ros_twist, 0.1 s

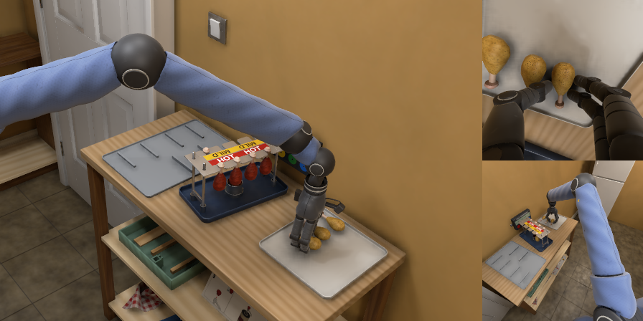R -61 -1173 27, 1 0 -100, -82 57 -1, 31, tips 0 -29 177, 15 29 178, -15 19 178. Base. Camera -1177 -783 1103, 80 -14 -58, -12 -99 6

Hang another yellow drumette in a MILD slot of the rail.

twist: {linear: {x: 0.000, y: 0.000, z: 0.000}, angular: {x: 0.00, y: 0.00, z: 0.00}}
gripper: {position: 0.029}
thumb: {thumb_x: 0.000, thumb_y: 0.000, thumb_z: 0.000}
index: {index_x: 0.000, index_y: 0.000, index_z: 0.000}
middle: {middle_x: 0.000, middle_y: -0.016, middle_z: 0.000}
cmd_vel: {linear: {x: 0.000, y: 0.000}, angular: {z: 0.00}}
